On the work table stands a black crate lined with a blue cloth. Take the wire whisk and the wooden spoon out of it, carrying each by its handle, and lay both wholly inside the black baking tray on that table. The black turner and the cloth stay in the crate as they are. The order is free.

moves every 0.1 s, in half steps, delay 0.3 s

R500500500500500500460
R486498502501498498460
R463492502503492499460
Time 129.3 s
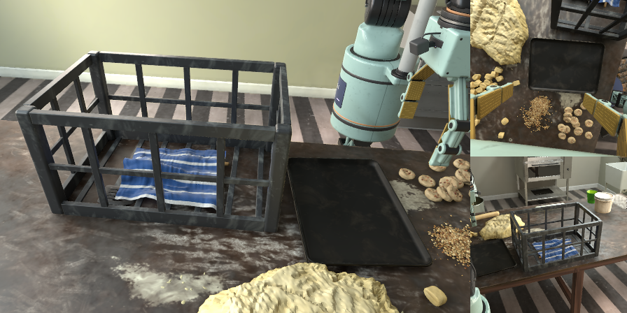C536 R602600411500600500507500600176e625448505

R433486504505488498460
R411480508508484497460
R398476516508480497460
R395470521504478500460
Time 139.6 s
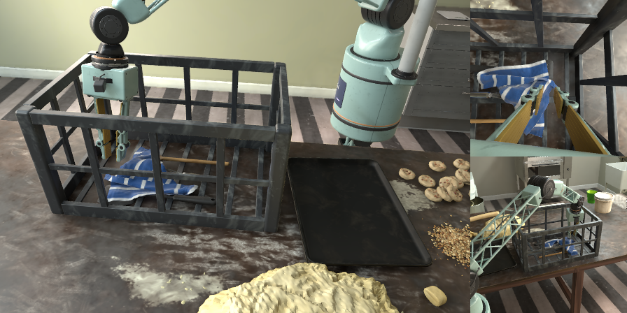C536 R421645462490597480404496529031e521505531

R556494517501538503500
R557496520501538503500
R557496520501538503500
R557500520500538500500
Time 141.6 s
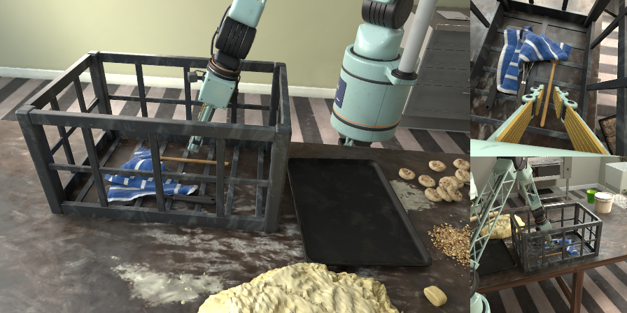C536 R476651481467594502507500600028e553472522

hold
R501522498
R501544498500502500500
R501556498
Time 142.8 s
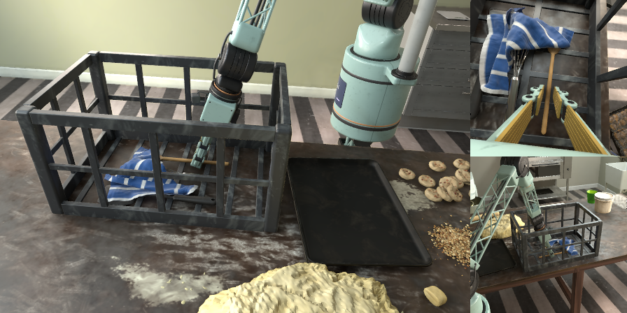C536 R477665481467594504511500599028e548482516

R500500500500500500500
hold
hold
hold
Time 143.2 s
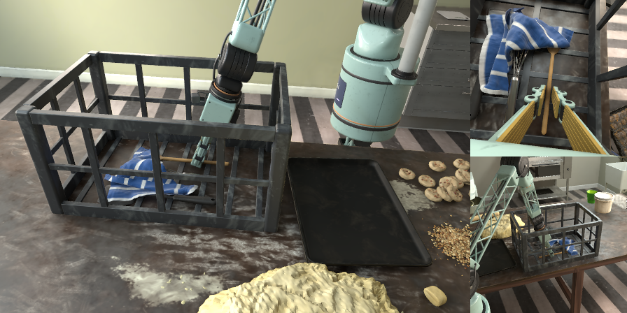C536 R477665481468595504512500599012e548482516

hold
hold
R513488497499500497500
R529476497498500495500
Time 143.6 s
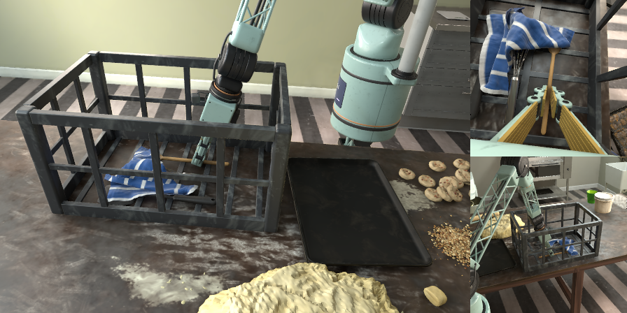C536 R477665481468595504511500599010e548482516

R549470496499500493500
R562476493499500488500
R564478494499500484500
R555476494498500481500
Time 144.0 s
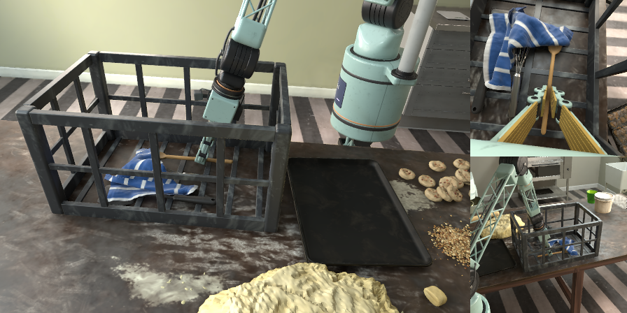C536 R483661481470595503511501599010e551478517

R540474496499500479500
R527476496499500479500
R515484497499500484500
R508490497498500490500
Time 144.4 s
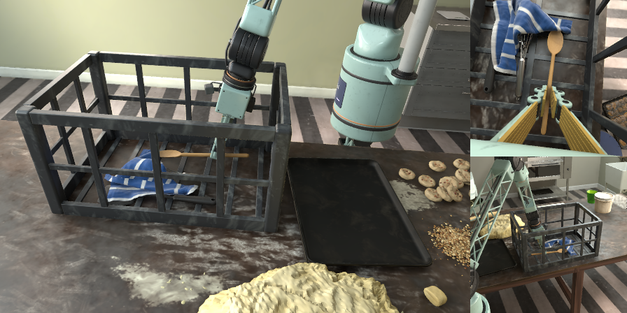C536 R494656480480598502511500599010e556472519

hold
R500496500498500499500
R498498499
hold
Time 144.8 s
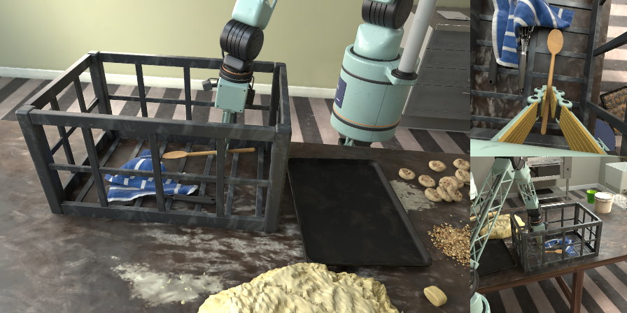C536 R496654479487599502511500599010e555471521

R500496500
R500476500
R500450500500496500500
R502422496497490501500
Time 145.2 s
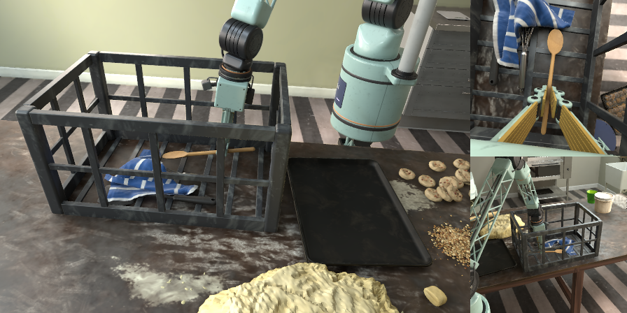C536 R496653479488599501511500599010e555471521

R502404492495482502500
R503392490491472504500
R503392486491466504500
R505392482489464504500
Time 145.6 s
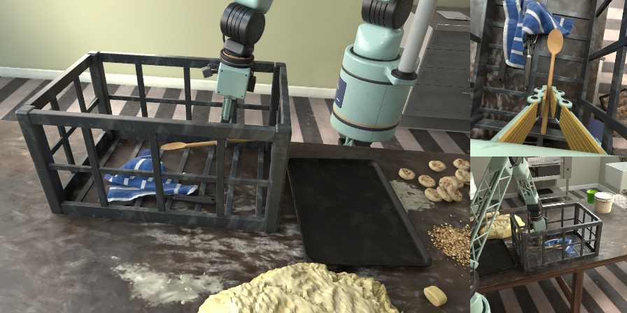C536 R496638478486599498504502600010e562461527

R506392479489464504500
R510398476491464504500
R515402474491464504500
R521406472490464502500
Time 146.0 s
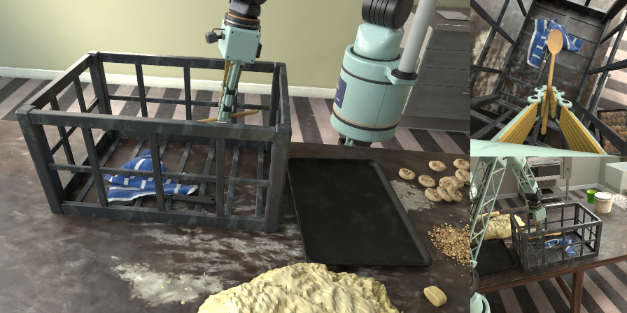C536 R497616475484598487478509597010e572447539

R527408473490462502500
R537416472488462501500
R548424471488462501500
R560436470487464500500
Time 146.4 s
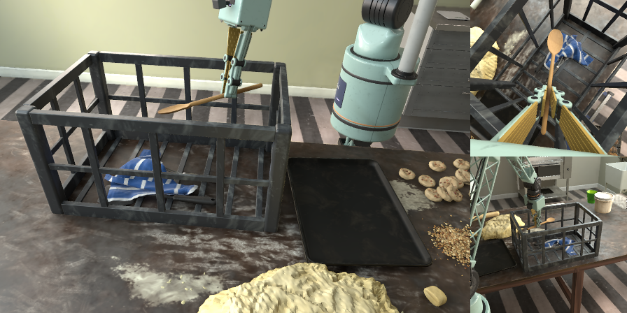C536 R502595469486596477453514587010e582437547

R571446466487464500500
R583458464486462502500
R594472465487462500500
R600486466485464499500
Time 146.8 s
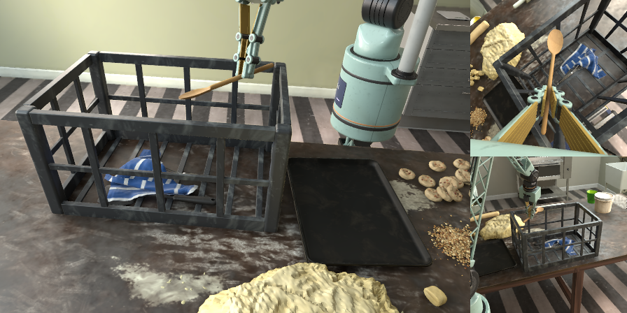C536 R514581463491594466432519570010e592430554

R605500466485464499500
R606516468485464499500
R602532471487466498500
R598550476491470500500
